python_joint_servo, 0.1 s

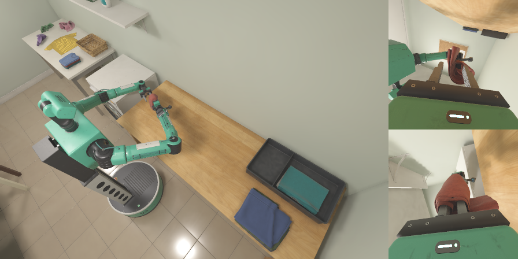R joints 74 33 -99 96 54 9 112, 640 55 239, 35 93 -13, -9 -11 -99, 17. L joints 53 30 -59 52 148 -94 79, 643 155 183, -35 -94 1, 94 -35 0, 49. Torso joints 712. Base. Camera 142 -981 1415, 35 41 -84, 66 -75 -8
right.servo_j([1.293, 0.585, -1.726, 1.682, 0.946, 0.154, 1.950])
right.gripper.move(0.017)
left.servo_j([0.932, 0.519, -1.030, 0.901, 2.589, -1.647, 1.371])
left.gripper.move(0.049)
torso.move(0.712)
base.move(0.000, 0.000, 0.000)

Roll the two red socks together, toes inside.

left.servo_j([0.933, 0.520, -1.030, 0.902, 2.588, -1.646, 1.372])
